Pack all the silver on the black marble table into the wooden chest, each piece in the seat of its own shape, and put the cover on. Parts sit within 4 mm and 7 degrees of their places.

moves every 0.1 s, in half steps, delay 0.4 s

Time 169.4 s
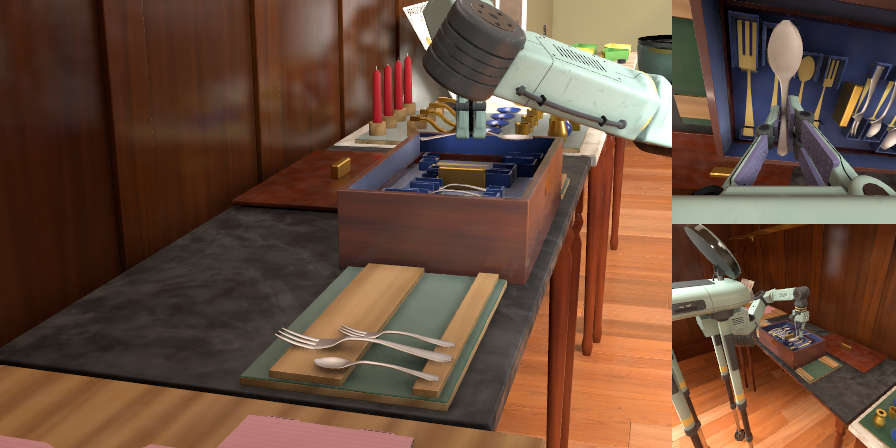C516 R556568618500600499476499403007e544527530

R500502500
hold
hold
hold
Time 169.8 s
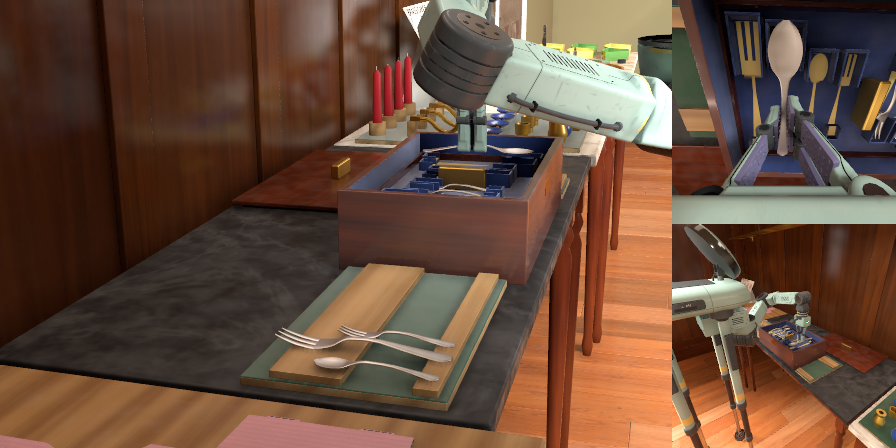C516 R557572620500600500470500405007e541531533

R500506500
R499512498
R499516498
R500516500
R500516500
R500514500
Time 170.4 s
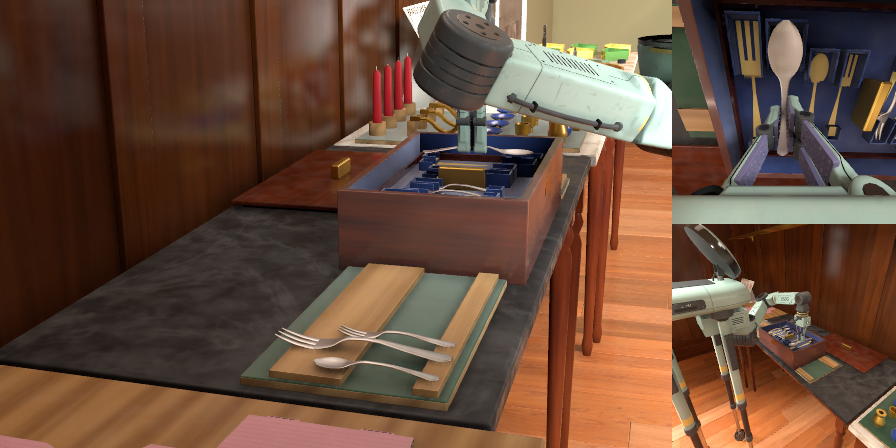C516 R557573620500600500470500405007e541531533

hold
R500502500
R500500500
hold
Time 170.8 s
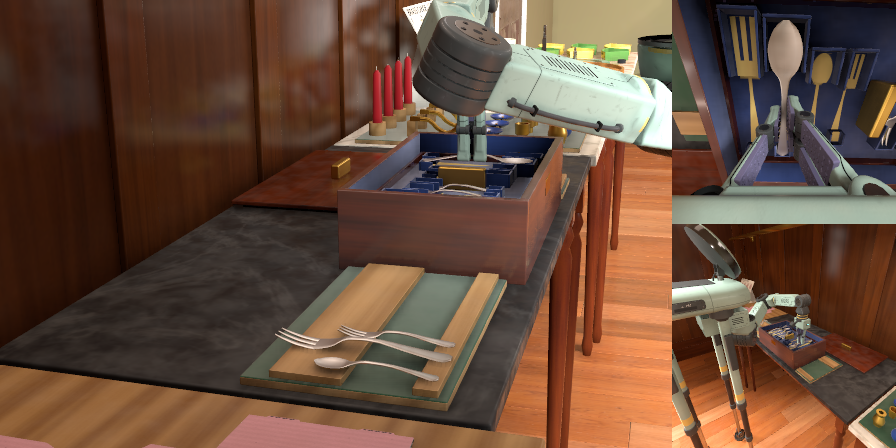C516 R557577620500600500470500405007e541533533

R500500500500500500512
hold
hold
hold
hold
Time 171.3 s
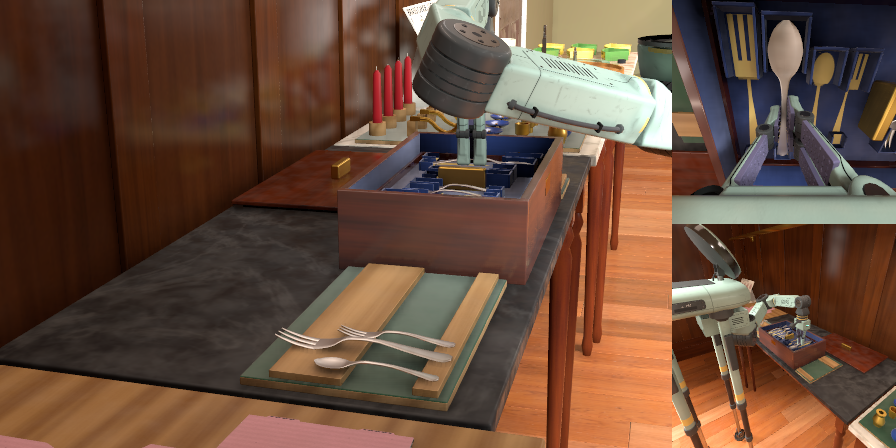C516 R557578620500600500470500405007e541533533

hold
R499468496500498500500
R496440489500492500506
R489438455500470500500
R479456418500448500500
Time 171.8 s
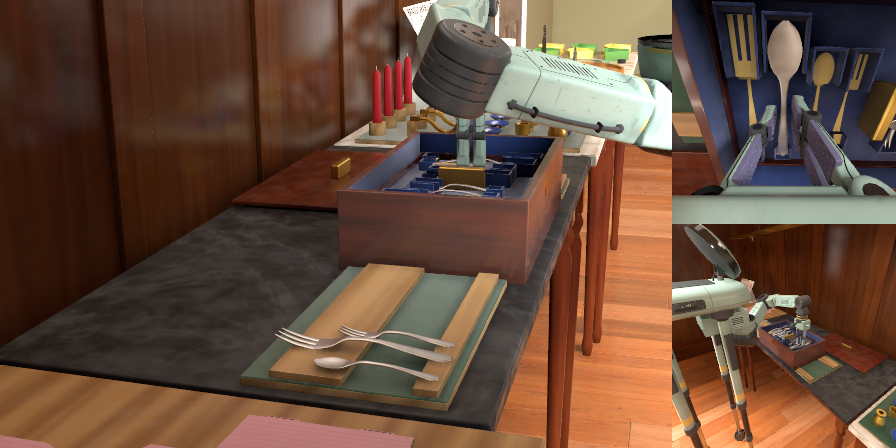C516 R557578620500600500470500405019e541533533

R472476397500436500500
R474492395498432501500e578496398
R473500393498430501500e586500402
R473500393498432501500e601486410
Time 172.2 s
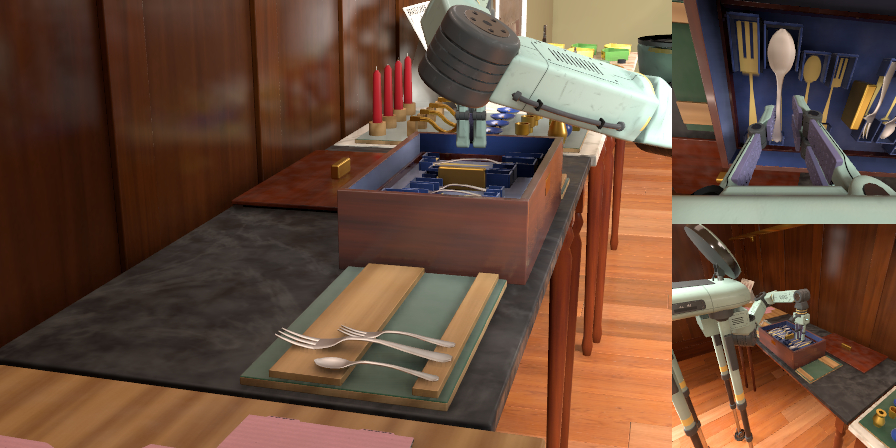C516 R556568616500600500479500402024e544529529

R471500392499430498500e615472420
R472500396499432498500e609480435
R472500396498434501500e594496448
R473500393498432501500e589502458
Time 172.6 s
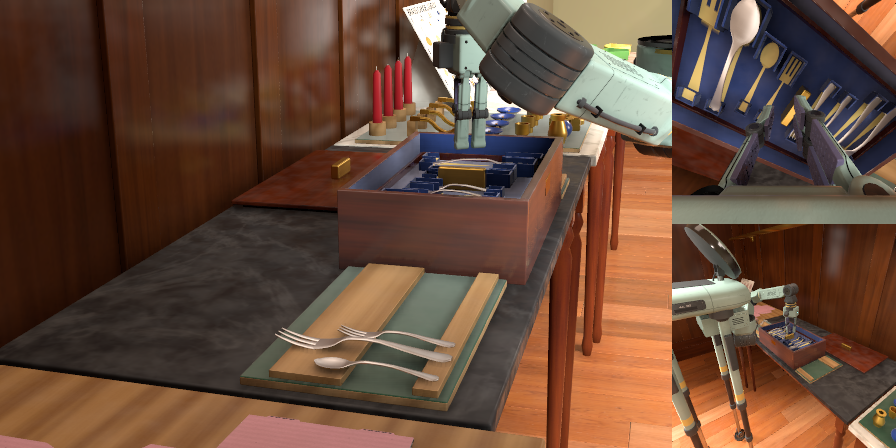C516 R550565594500600500529501404025e560529507

R473500393498430501500e584500466
R472500396498432501500e576498475
R472500396498432501500e568496482
R473500393498432501500e561494488
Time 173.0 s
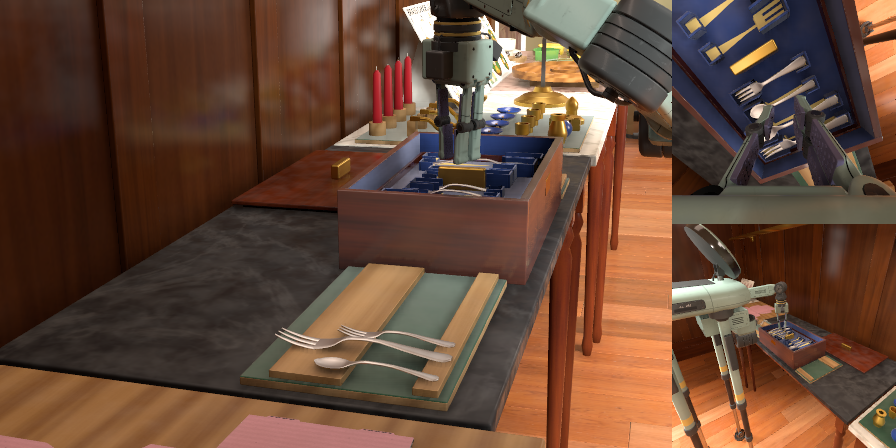C516 R544565573500600501568500427025e583526492

R471500394498432501500e554490493
R472500396500432500500
R472500397498434501500
R471500394498432501500
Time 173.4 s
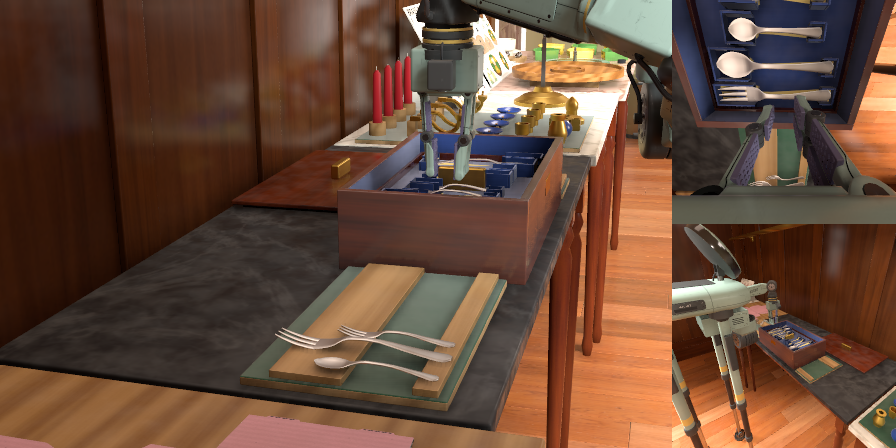C516 R538565547500600501597500476025e600526486

R472500396498432501500
R471500394498432501500
R472502396498432501500e498498501
R471508394498432501500e491508497
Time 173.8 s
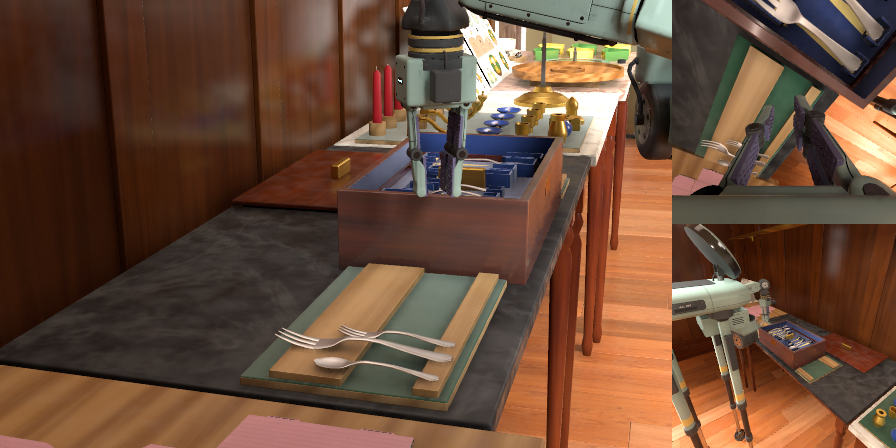C516 R532565524500600501596499527025e610524484

R471532398498434501500
R474558409498440501500
R481578437498458501500
R488584464498476501500
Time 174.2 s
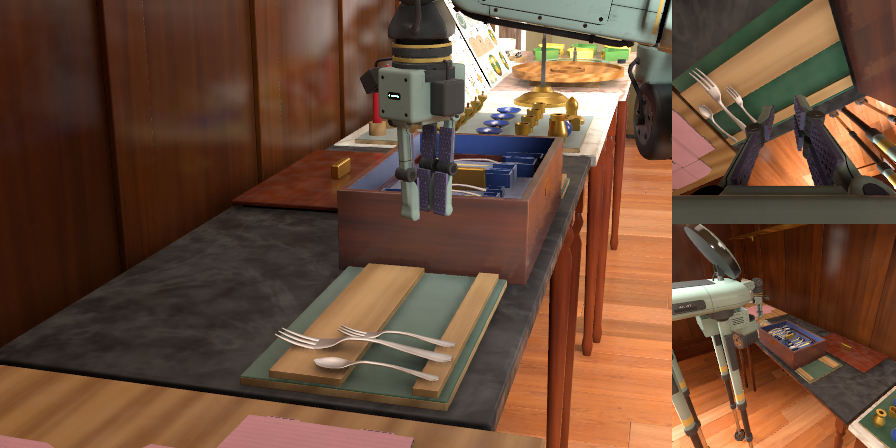C516 R526565501500600501570499571025e612523484

R492560488
R496528499
R499510503
R501506502
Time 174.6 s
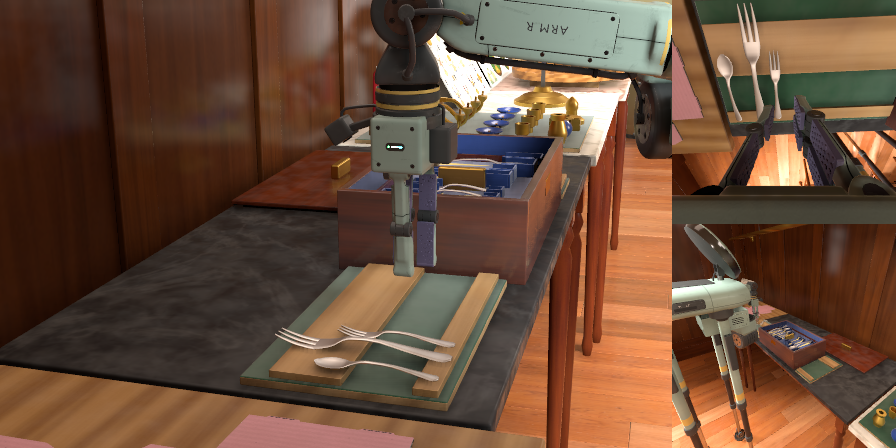C516 R521576482501600501534499594025e610528483

hold
hold
hold
R499520503500498500500
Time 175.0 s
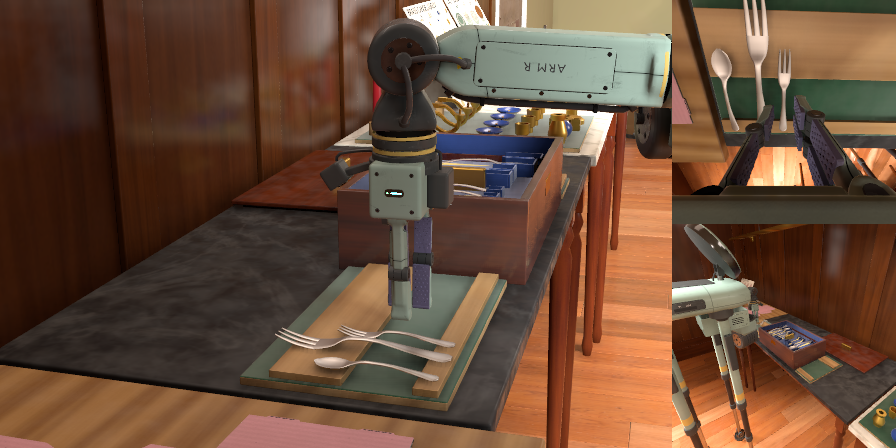C516 R520585480500600500530500595025e610532482

R502536506
R501534504
R500522500
R500512500
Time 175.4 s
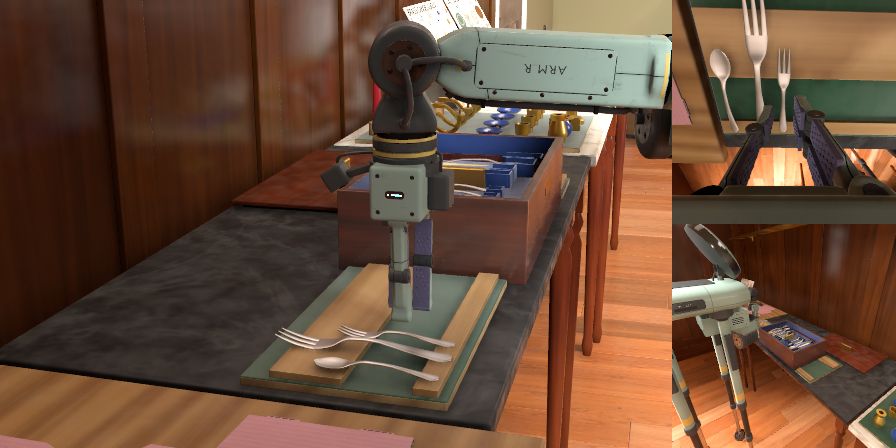C516 R520585480500600500531500595025e610532482

hold
hold
R500500500500500500475
R500502500
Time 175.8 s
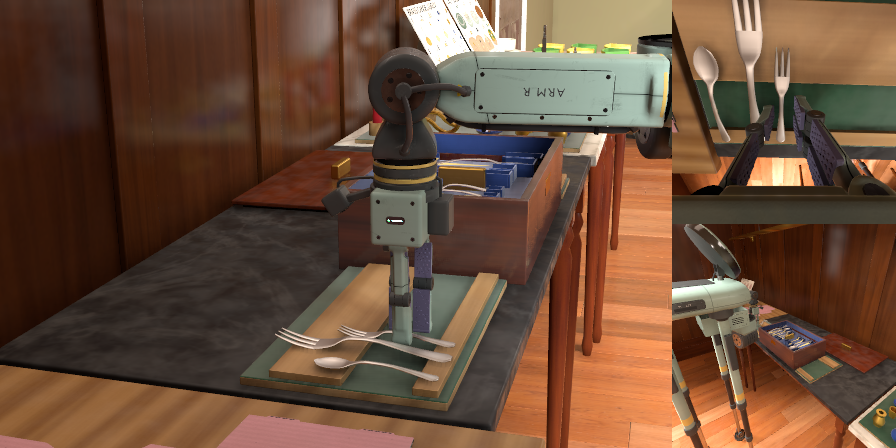C516 R520592481500600500530500595025e610535481

hold
hold
hold
hold
hold
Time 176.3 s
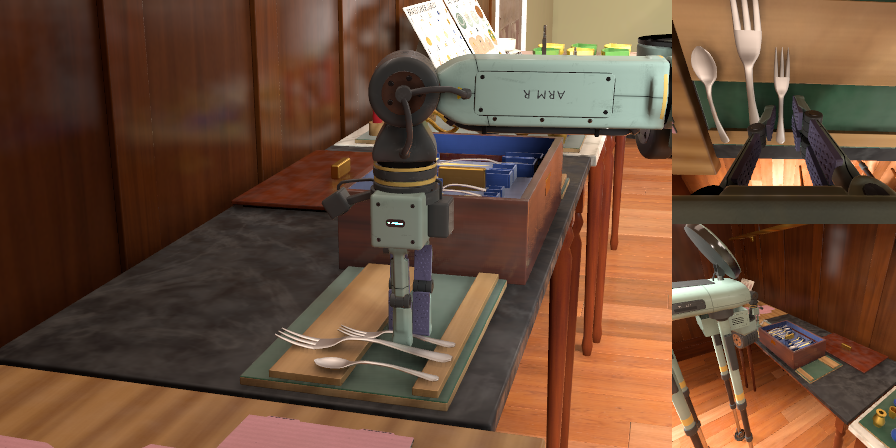C516 R520592481500600500530500595021e611536481

hold
hold
hold
R500484500
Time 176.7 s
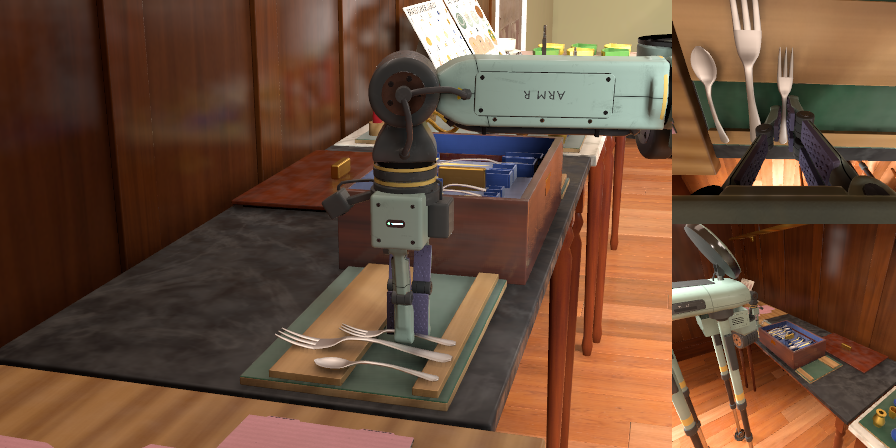C516 R520592481500600500530500595007e611536481

R501464502500502500500
R503434508500506500500
R503408516500512500500
R508396537500526500500
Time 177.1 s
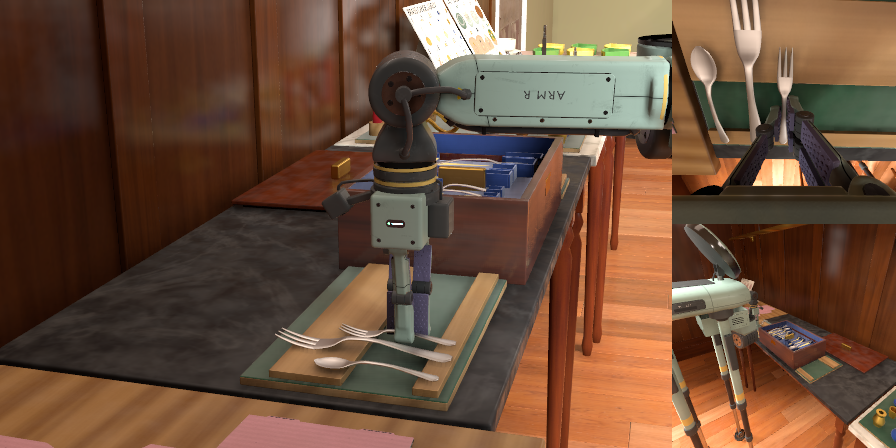C516 R520592481500600500530500595007e611536481

R513392559500544500500
R519412576499558498500
R521440584499564498500
R521464590502566499500
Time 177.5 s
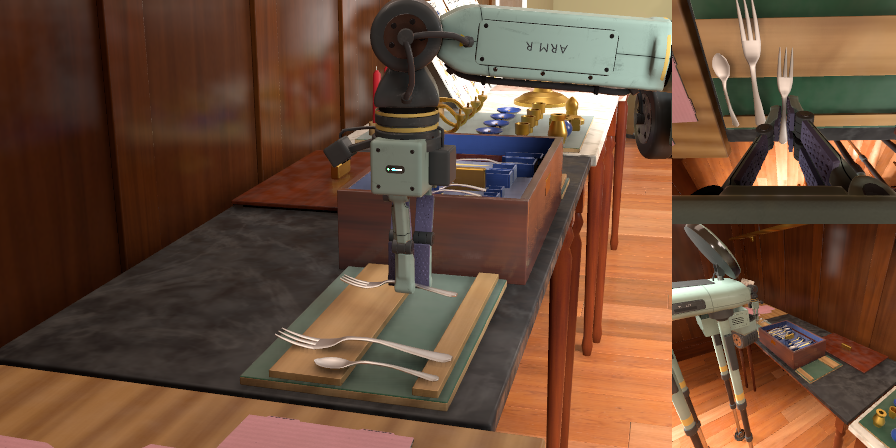C516 R521576484500600500536500593007e611530482

R522478592502568499500
R522490592501570497500
R522496592501568497500
R522500592502568499500
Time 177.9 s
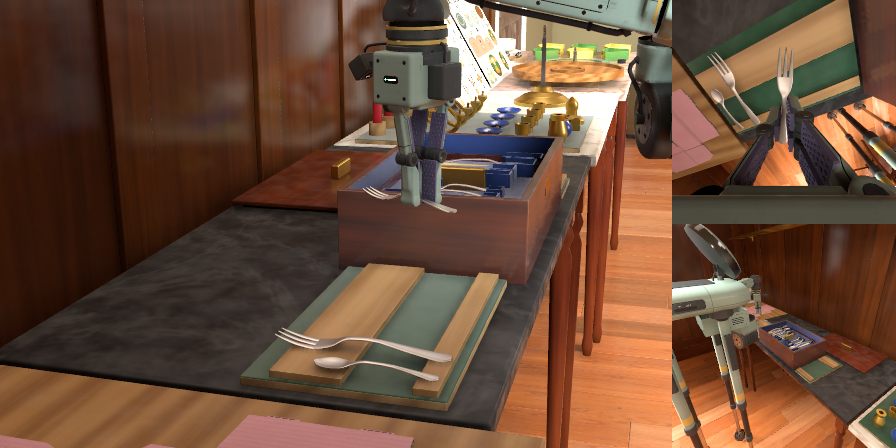C516 R524560498500600499568501574007e611522485

R522502592502570499500
R522502592502570499500
R521502590501568497500e470492510
R521502590501566497500e474474517
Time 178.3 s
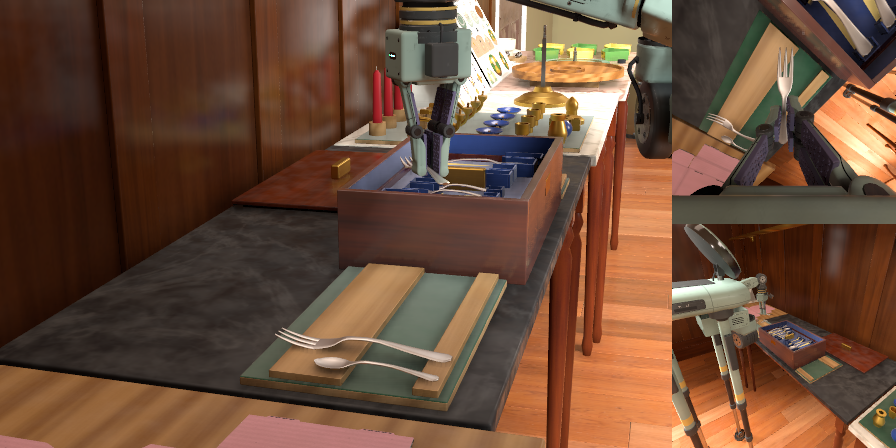C516 R530557520500600499597500526007e609523485

R522500592502568499500e461486515
R519500590502568499500e446502514
R520502592502568499500
R521502590502566499500
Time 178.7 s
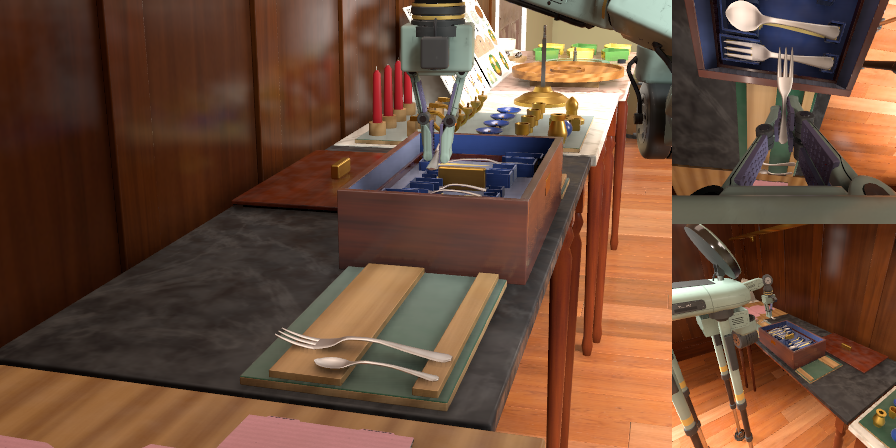C516 R534557537500600499598500481007e603524486

R521500590502568499500
R521500588502566499500
R521500590502566499500e425500542
R521500590500566500500e425496548
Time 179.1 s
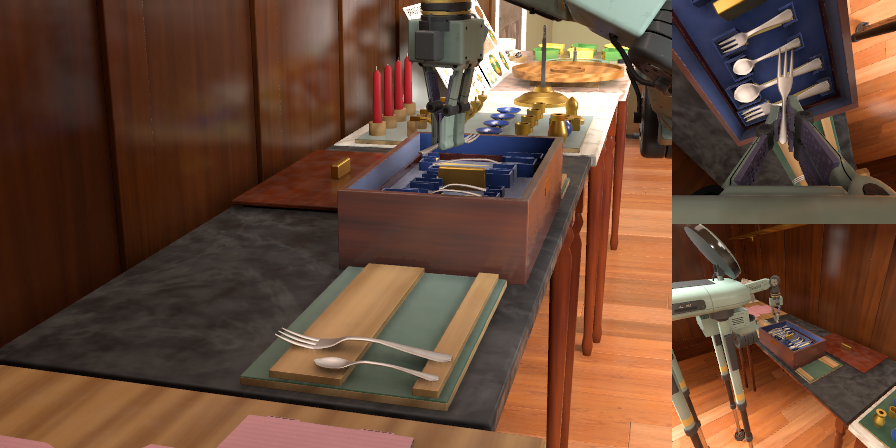C516 R539557559500600500571500430007e592522489

R521504590500568500500e423500555
R521520590502568499500e423512559
R520538586502564499500
R515560565502548499500
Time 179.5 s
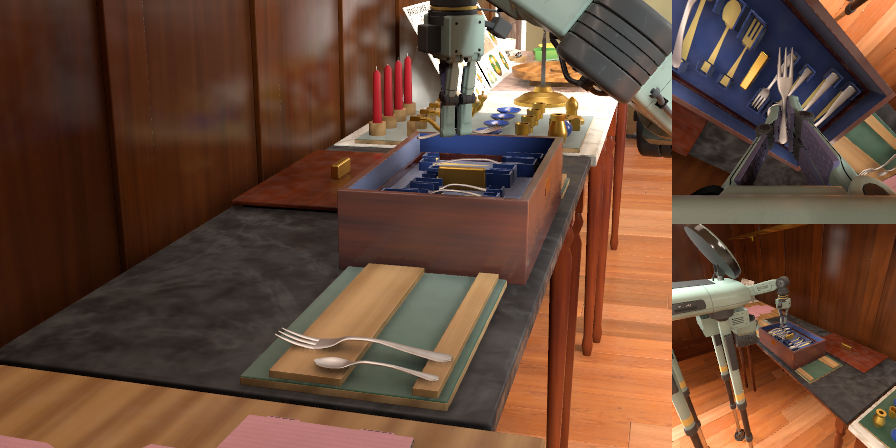C516 R544557579500600500528500404007e576523497

R509572541502530499500
R505554515502514499500
R502528506
R500510500
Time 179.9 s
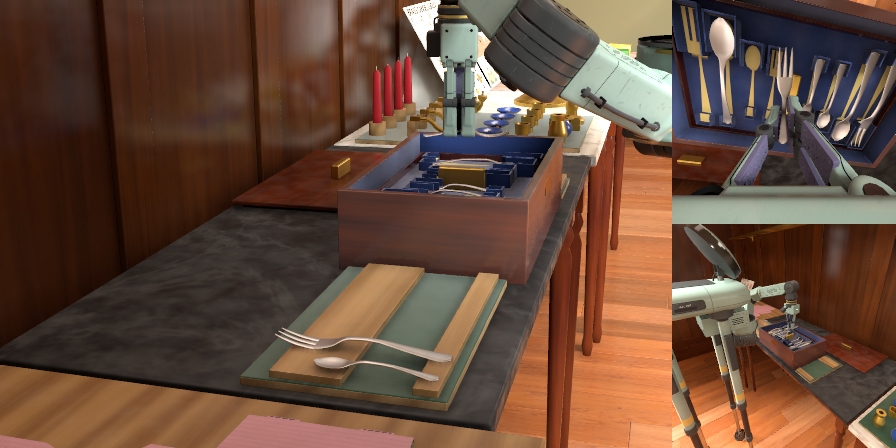C516 R548561596500600499485499401007e559525510

R499506498
hold
R500500500
hold
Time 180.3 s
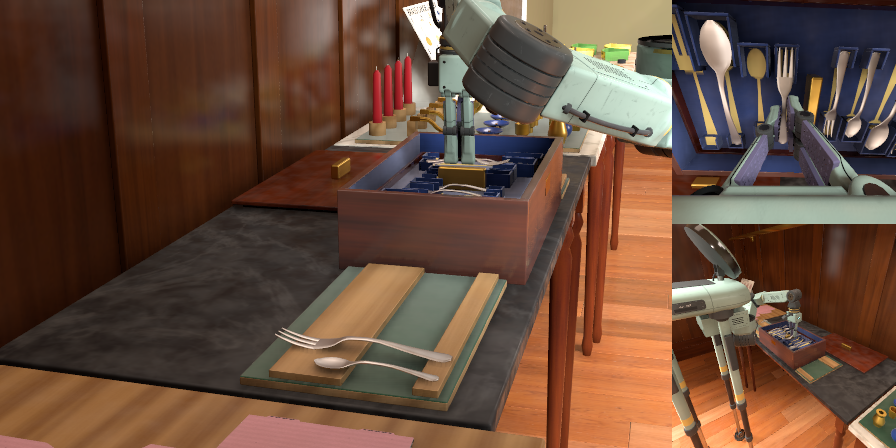C516 R550573601501600500470500404007e553531513

hold
R500506500
R500512500
R500516500
R500516500
R500516500
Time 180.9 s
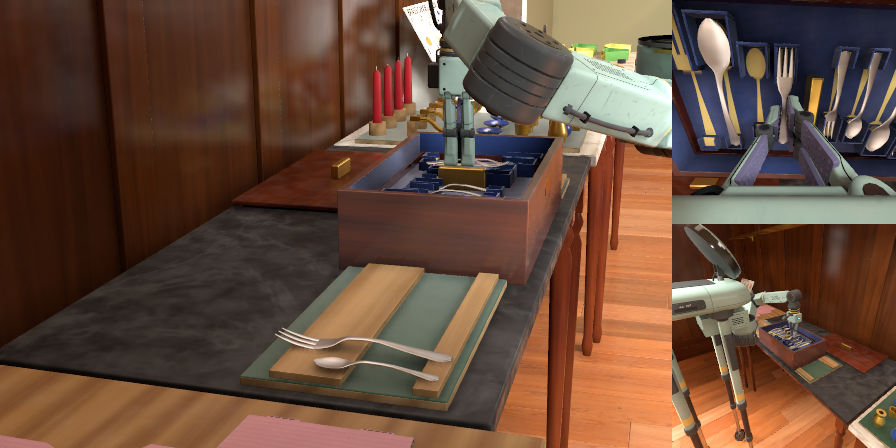C516 R549573601501600500471500404007e553532513

R500514500
R500508500
hold
hold
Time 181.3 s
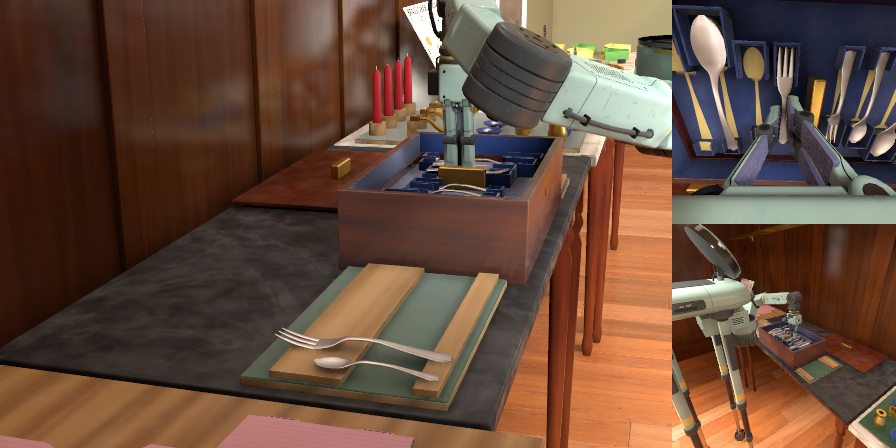C516 R549577601501600500471500404007e553533512

R500500500501500502512
hold
hold
hold
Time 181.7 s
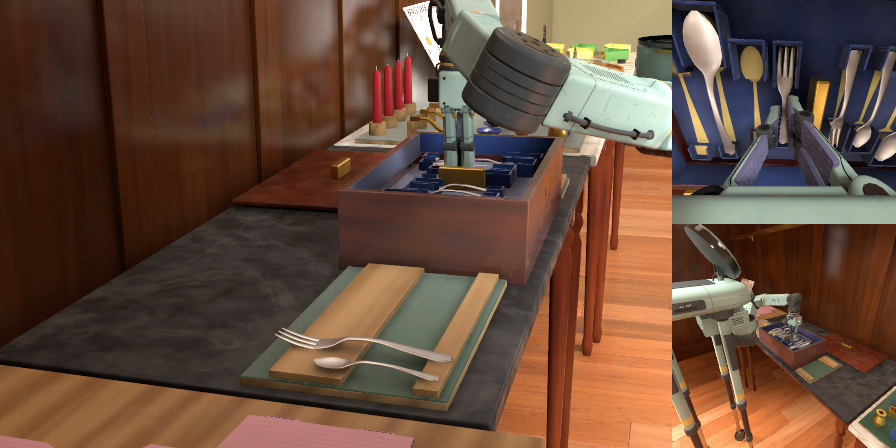C516 R549579601501600500471500404007e553534512

hold
hold
R500468500
R499434496500498500506e510462505
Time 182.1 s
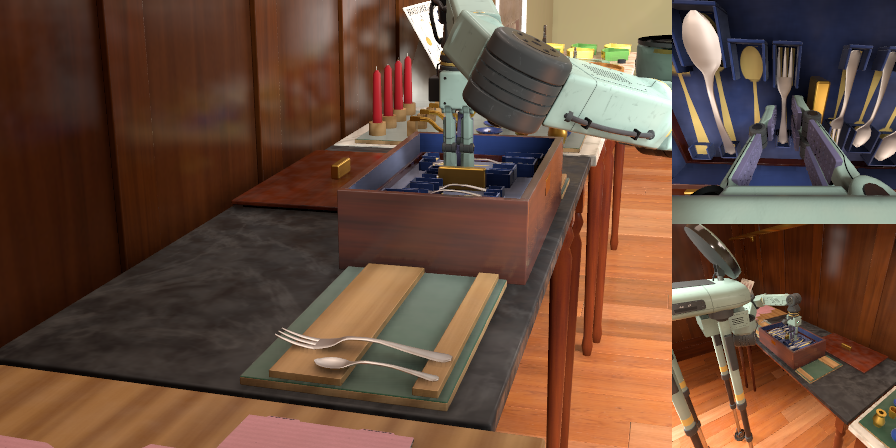C516 R549579601500600500471500404019e553534512

R496410480499486498500e525450494
R489400459499472498500
R481424435500454500500
R474454414498438501500
R471482406499434498500
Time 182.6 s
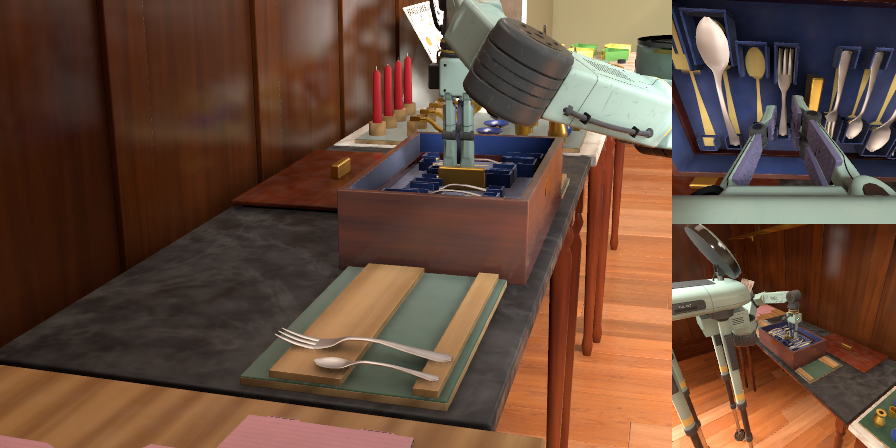C516 R549574601500600500471500404019e554531512

R469496407500434500500e577498445
R471500404498432501500e579494451
R471500404498430501500e577494458
R472500408500434500500e569498467
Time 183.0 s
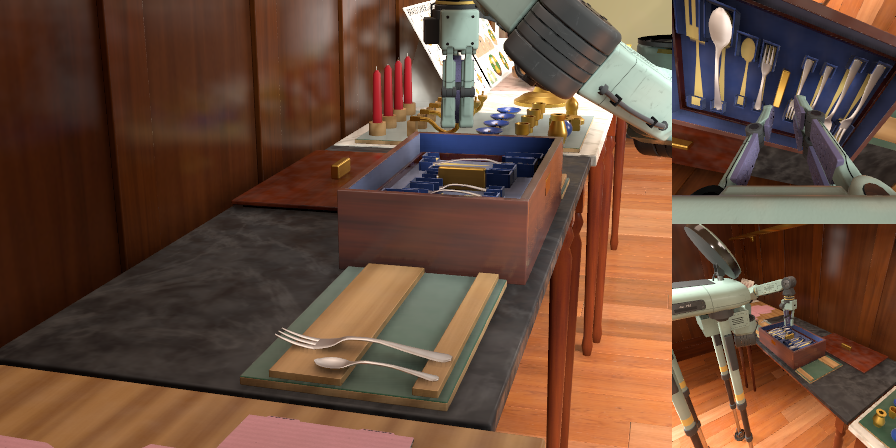C516 R545555588500600500504500400025e566523504

R471502406499434498500e565496474
R471500404497432499500
R471500404498432501500
R471500406498432501500
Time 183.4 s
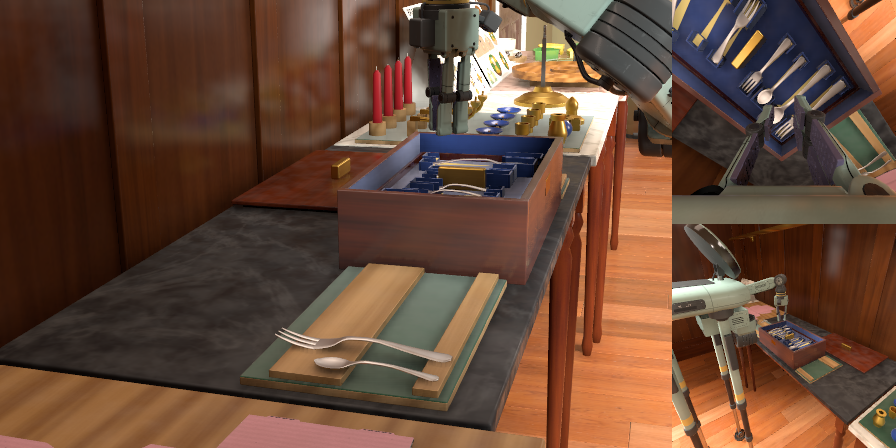C516 R539555567500600501552501414025e582523493

R471500404498432501500
R472500408498434501500
R471500404498434501500
R471500406498434501500e518498496
